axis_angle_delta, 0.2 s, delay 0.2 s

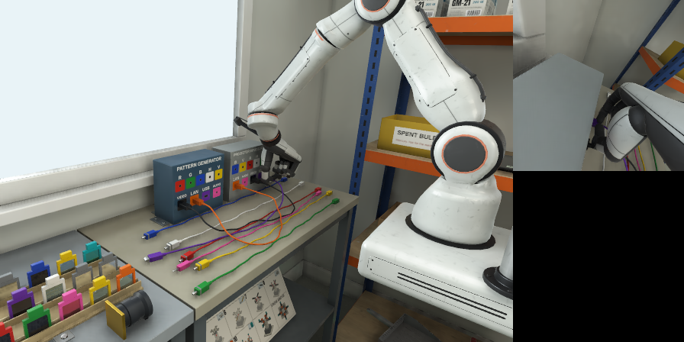R 620 -146 40, 17 -3 -98, -13 -99 0, 0, tips 22 56 154, 26 77 156, 9 65 89, -14 61 79, -31 59 72. Base. Camera 6 783 427, 56 -77 -30, -79 -61 6

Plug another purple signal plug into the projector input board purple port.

position: 0.8 0.0 0.2; rotation: 0.00 0.02 -1.00 1.5; thumb: 0.4 1.1 -0.5; index: 0.2 -1.1 -0.6; middle: 0.0 -0.1 0.1; ring: -0.1 0.0 0.0; little: 0.1 0.0 0.0
base: 0.0 0.0 0.0
